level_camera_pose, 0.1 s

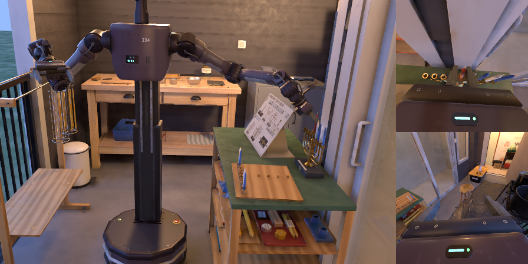R -552 270 1358, 53 34 -78, -82 -3 -57, 110. L 582 462 1570, 71 70 2, 3 0 -100, 20. Base. Camera 725, 1 33 95, 100 -4 0
R362567589553534422418497443110 L645615643571570502503500400020 B500500500

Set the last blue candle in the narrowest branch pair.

L644614642571570502503500400020
